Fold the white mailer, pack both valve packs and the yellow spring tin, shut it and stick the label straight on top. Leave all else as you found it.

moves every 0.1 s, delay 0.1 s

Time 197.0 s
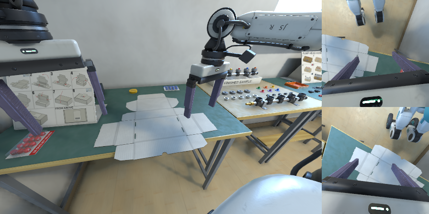C533 R536565336500600500415500447128e601506299 L443549302500600500415500447128e409495236 E468533

hold
B501500494
B503500479
B505500461
R501500500 L501500501 B507500450
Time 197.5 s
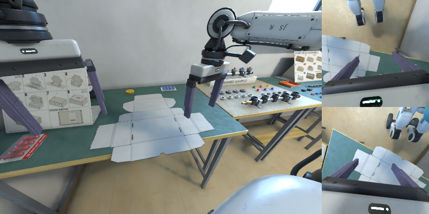C533 R536565336500600500415500447128e601506299 L443549302500600500415500447128e409495236 E468533

R501500500 B507500450
B506500460
B503499477
hold
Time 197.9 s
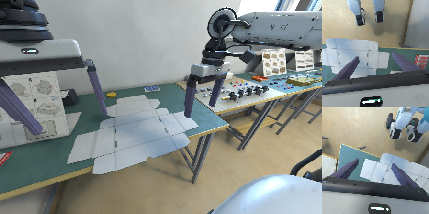C533 R536565336500600500415500447128e601506299 L443549302500600500415500447128e409495236 E468533

R499500500
hold
hold
hold
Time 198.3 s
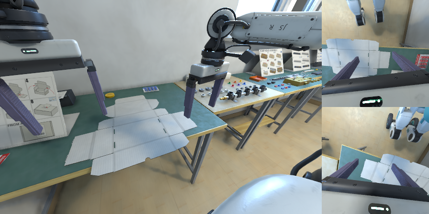C533 R536565336500600500415500447128e601506299 L443549302500600500415500447128e409495236 E468533

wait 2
R501499500500502501500
R502498500500503502500
R503498500500505502500
R504498501500507503500
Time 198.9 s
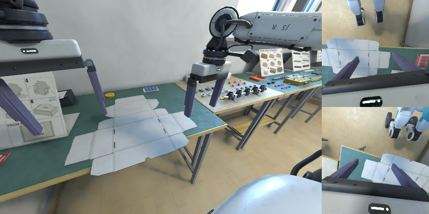C533 R537565336498600500413498452128e603507299 L443549302500600500415500447128e409495236 E468533

R505497501500508504500e509506494
R505497500499509505500e510507493
R505496499499510505500e511510494
R505496500499511506500e512513494
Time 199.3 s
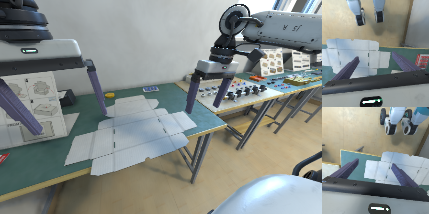C533 R539563336490600500407491464128e607511296 L443549302500600500415500447128e409495236 E468533

R504497499498512507500e513515494
R503497499497513508500e512517495
R502497498497513508500
R500497498496513509500e511521497
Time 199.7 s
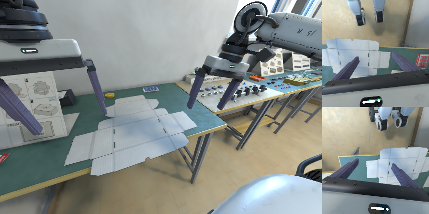C533 R540561335478598500404478484128e613519294 L443549302500600500415500447128e409495236 E468533

R497497497495513510500
R495497497494513510500e508524500
R492497496493512510500e505524502
R489496495493511511500e503527504
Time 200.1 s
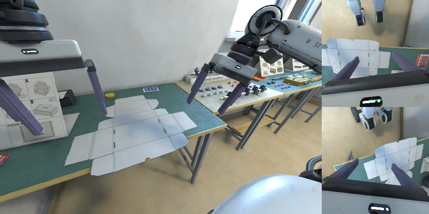C533 R538560334462593497408462505128e616531294 L443550302500600500415500447128e409495236 E468533

R486495495492510510500e500526507
R483494494491508509500e496525511
R481495494491506509500e494525512
R479495494492503508500e490523515 Le500499499
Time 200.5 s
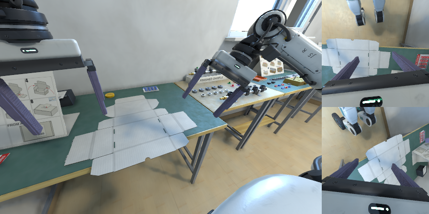C533 R531558332448585491416451523128e615542299 L443549302500600500415500447128e409495236 E468533

R477495493493500507500e487520518
R472495491493496506500e483517523
R472497492495493504500e480511523
R474499492498491503500e481506520
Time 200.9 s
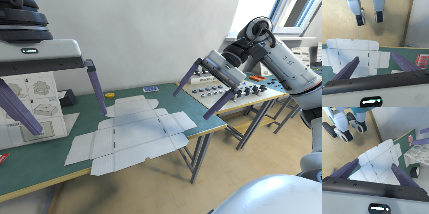C533 R520556328442579481419446524128e608549308 L443549302500600500415500447128e410495236 E468533

R475500492499489502500e482501518
R475500492501488500500e478496520
R476501492502487499500e478492519
R477501492503487498500e479489517
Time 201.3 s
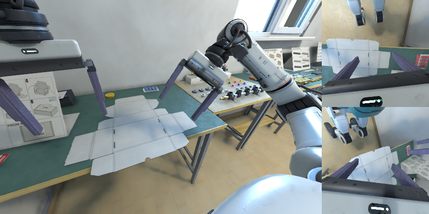C533 R509556325447579471416446508128e598548316 L443549302500600500415500447128e410495236 E468533

R479500492504488497500e479485515 Le500500500
R480500492505489496500e479480512
R483501493505489495500e479478511
R486500494506490494500e479475509
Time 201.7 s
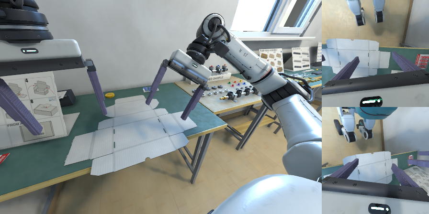C533 R500556321458585467413453489128e588540323 L443549302500600500415500447128e410495236 E468533

R488500496507492493500e482474506
R491500498507493493500e484473503
R494500500507494492500e485473501
R496499502508495492500e485472499
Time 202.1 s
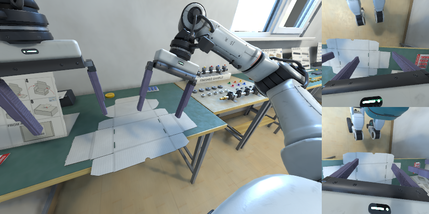C533 R496557320472592473410465474128e580528324 L443550302500600500415500447128e410495236 E468533

R498498503508496492500e489472496
R500498505508497493500e491473494
R502497506508498493500e492475493
R503496507508498493500e492476492
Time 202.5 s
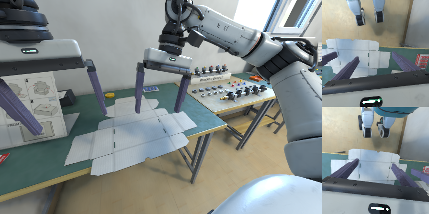C533 R495556322485597483408480466128e575516322 L443549302500600500415500447128e410495236 E468533

R504496507507499494500e494478492
R505495508506500494500e495480492
R505495508506501495500e496482491
R505496507505501496500e497484491
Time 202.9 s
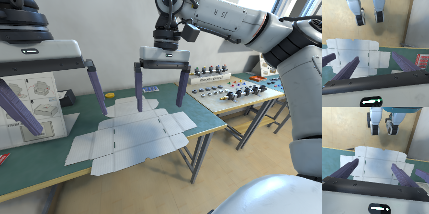C533 R497554326494600493407492464128e573507318 L443550302500600500415500447128e410495236 E468533

R505496506504500496500e497486492
R505496505504500497500e497489494
R504496504504501497500e498492495
R503497503e498494496
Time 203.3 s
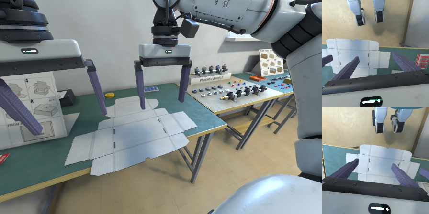C533 R500552328499600499407499464128e572502316 L443549302500600500415500447128e409495236 E468533

R501498502501500499500
hold
hold
R492514510 L510516501501485500460
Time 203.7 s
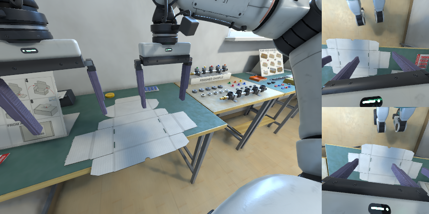C533 R500551328500600500407500464128e572501315 L443549302500600500415500447128e410495236 E468533

R484529520 L521532503501469500460
R481535524500501500500 L524538504501465500460
R481533524e482508510 L524536503502465500460
R481532523 L524535502502464500466
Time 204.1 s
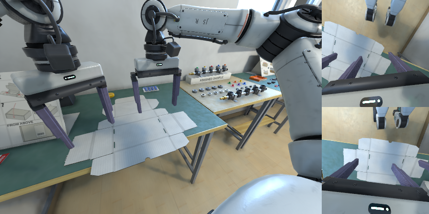C533 R492565338500600499406500465128e564505320 L453565303499600502451501413088e413495238 E468533

R480532523 L524536503502464499500e517496508
R480533523 L524537503502465499500e520496508
R481533523 L524536502503465499500
R481533523 L524536503503464498500
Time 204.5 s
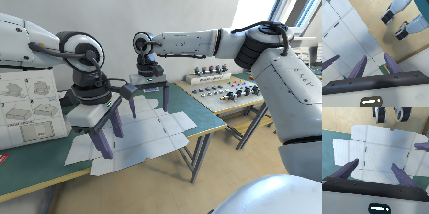C533 R484580348501600499406500465128e554511324 L463581304498600504504504400066e422494243 E468533

R482530522 L522533503503467498500
R489518514 L513520502502480499500
L504506500
R499500500 L501500499500499500500
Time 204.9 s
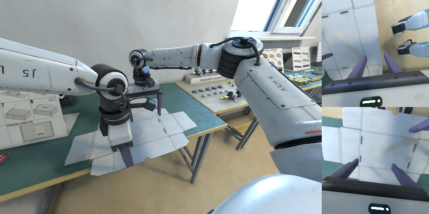C533 R479588354500600499406500465128e548516326 L469591305497600506535506407066e428494246 E468533

R500500500 L500499500
hold
R500502500 L500500500501500500500
R500515500 L500504500504500501500
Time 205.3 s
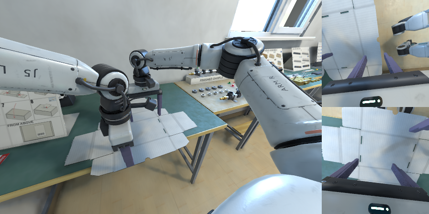C533 R479589354500600500406500465128e548516327 L470590305497600506536507407066e429494246 E468533

R500529500 L500509501508501502500
R500527500e498508503 L500510501510501503500
R500517499 L500509501509500503500e515487491
R500512499 L500505500506500502500e511491495
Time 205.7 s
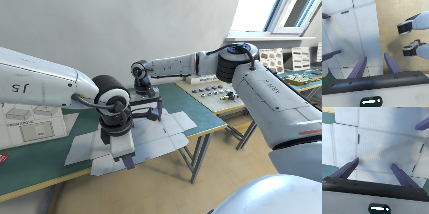C533 R479599354500600500406500465128e548520328 L470594305493598519534520408066e433490243 E468533

R500512500 Le503497498
R500512500
hold
hold
hold
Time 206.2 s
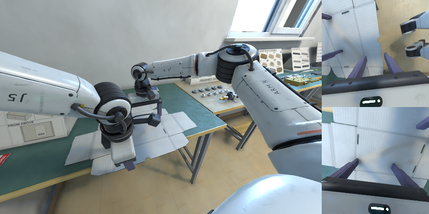C533 R478599355500600500406500465128e548520328 L469595305493597521534523409066e433489243 E468533

hold
L500501502
L499501503
hold
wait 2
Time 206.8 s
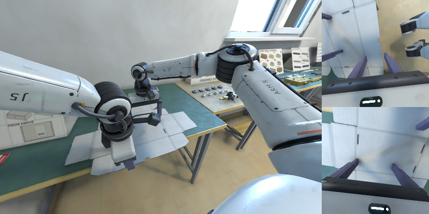C533 R478599355500600500406500465128e548520328 L469595306493597521534523409066e433489243 E468533

R500514500 L500506502
R500516500 L499511503
L498513504500499500500
L498512504
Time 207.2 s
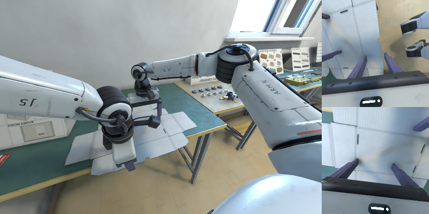C533 R478599355500600501406500465128e548520329 L469599307492597521535523409066e434491245 E468533

L498508505
L498503506
R501516498 L497500507
R502516495 L497500508
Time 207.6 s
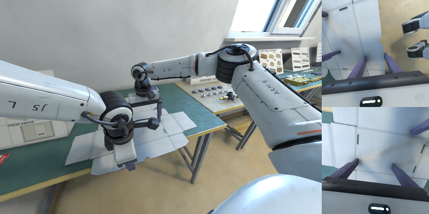C533 R478599355500600501406500465128e548520328 L468600308492597521535522409067e434492247 E468533

L497498508
L496496509
L497493509501500501500
R502517495498499499500 L498490509
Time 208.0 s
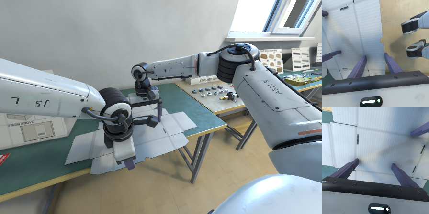C533 R478599355499600502406500465128e548520328 L468599309492598519534521408068e433493247 E468533

L498487510
L498484510
L497483511503500498500
L497483512504500496500
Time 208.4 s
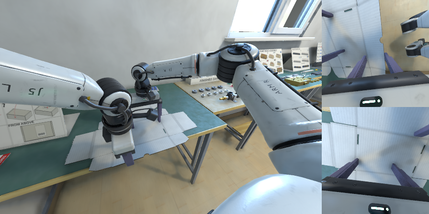C533 R478599355499600502406500465128e548520328 L467593310493598519534520408067e431492245 E468533

L496483514505501494500
R502516496 L496483515504501494500
R502516497 L495484516504501494500
R502516498 L494485517504501494473
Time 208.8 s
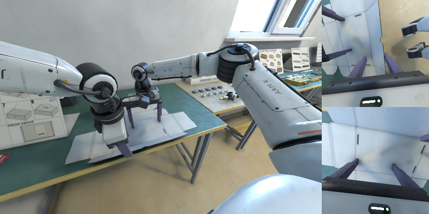C533 R478599355499600502406500465128e548520328 L466586314502597524534521409067e424492242 E468533

R501516499 L494487517503501494500
L494489516503501495460
R501516500 L496496511503501495460e490502497
L498504505502501494460
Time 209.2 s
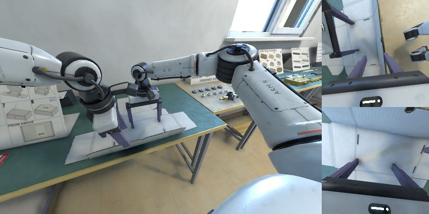C533 R478599355500600501406500465128e548520329 L464582319511596527534522409047e418494242 E468533

L498512503497501491465
L498518503492501489500
L498519503490501488500
L499518503489501488500
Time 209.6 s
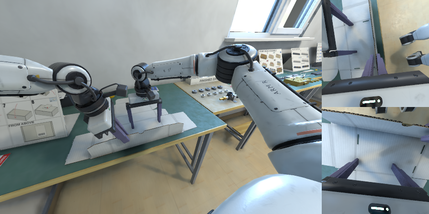C533 R478600355500600501406500465128e548520329 L464588319526595518535508407013e410504245 E468533

L499512503493500492500
hold
hold
L499502502500500500487
hold
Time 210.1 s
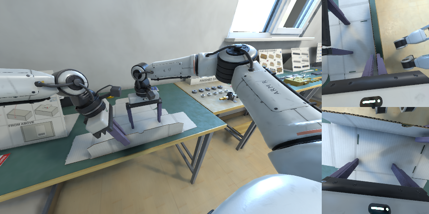C533 R478599355500600501406500465128e548520329 L464591319532594512536500407013e408510247 E468533

hold
hold
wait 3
L498506504
L498510504
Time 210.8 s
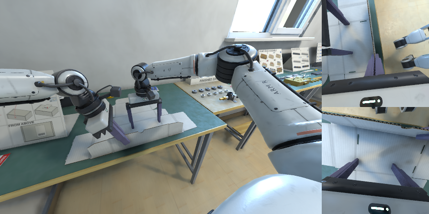C533 R478599355500600501406500465128e548520329 L464591319533594512535500406002e408510247 E468533

L498510504500499501500
hold
hold
R506495498499499500460
R513476496499499500460
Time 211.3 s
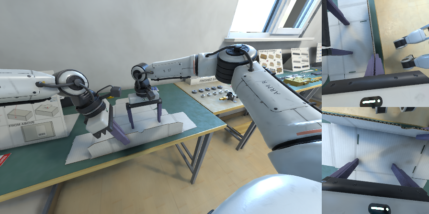C533 R478599355500600501406500465128e549520329 L464591319533594512535500406002e408510248 E468533

R524465492500500501460
R536469487500500500500
R542475485499500499460e543488489
R543476484499500499460e543491487
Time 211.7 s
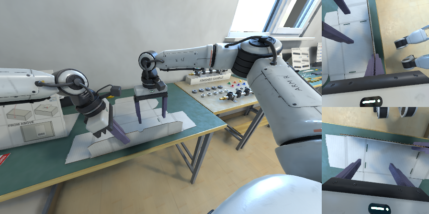C533 R491586350499600501406500465089e565514324 L464590320532594513535501406002e408510247 E468533

R544477483499501499460e543497486
R543480482499501499460e542501485
R539490475499500499460e540506485
R534503471499500499460e535512487
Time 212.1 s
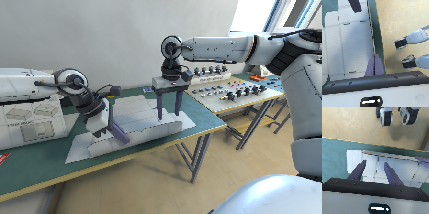C533 R510577341499600501406499466049e585514318 L464590320532594513535500406002e408510247 E468533

R522525479499500499460e524516493
R509540493499500499460e510515500
R498529513499500499467
R489510529499500501500
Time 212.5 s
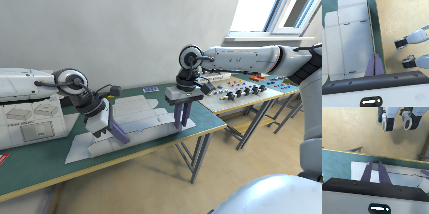C533 R518587335500600501406500465006e590520317 L464590320532594513535501406002e408509247 E468533

R477501530498500503500
R467501523498500504500
R461501509499500506500
R461500494498501509500e484495505
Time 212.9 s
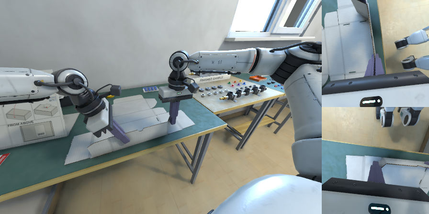C533 R506588345495600498406495465000e579518322 L464590320532594513537501407002e408509247 E468533

R468500479497501510500
R477500470497500510500 L500511498
R489501478498500507500
hold
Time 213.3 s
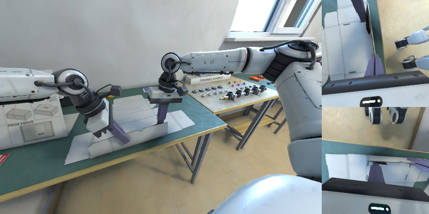C533 R495588336482598494408481466000e580519322 L464590320532594513535501406003e408509247 E468533

hold
R499501501
R495501518
R492501537499500500510
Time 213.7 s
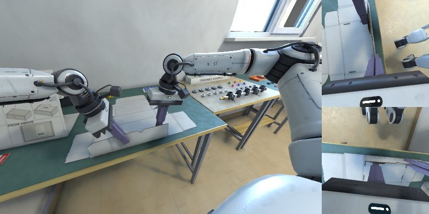C533 R494588337480598494408480466000e579519323 L464590320532594513535501406002e408510247 E468533

R492501545500500500509
R495501547502500499536e481500506
R501500548506500498500e484498504
R508498549510500498540e491498502
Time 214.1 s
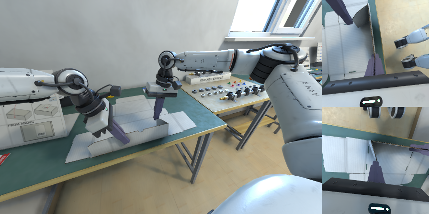C533 R491588356481598495408481466008e570520326 L464590320532594513535501406002e408509247 E468533

R512497550512501497540e495498500
R513499548512501497540e495499501
R512510540510501498531e498503502
R509519531508501498500
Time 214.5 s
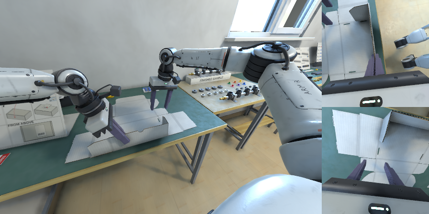C533 R496587377485598511407490464089e568520327 L464590320532594513535501406002e408510247 E468533

R505515518
R501506506502500499500
hold
hold
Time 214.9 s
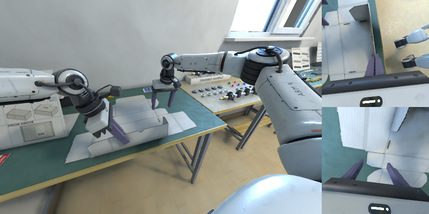C533 R498592383487598517407493464090e567521327 L464590320532594513535501406002e408510247 E468533

hold
hold
R500502501
R499502502
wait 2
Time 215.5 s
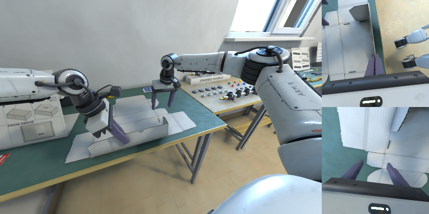C533 R497592383487598517407494464090e567521327 L464590320532594513535501406002e408510247 E468533

hold
R499508501
R498515501500500501500
R497517501
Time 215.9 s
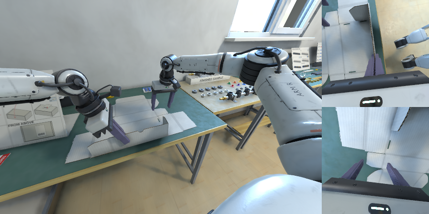C533 R497595383486597517407493464090e567523328 L464590320532594513535501406002e408510247 E468533

R497515501
R495509500
R494504499
R492503498
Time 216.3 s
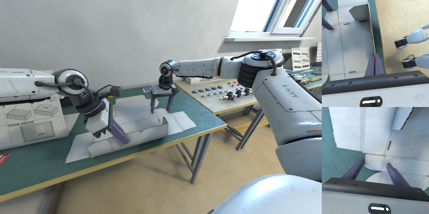C533 R495599383486597518407493464090e566524328 L464591320532594513535501406002e408510247 E468533

R492501498
R493495498
R493487497
R492483496
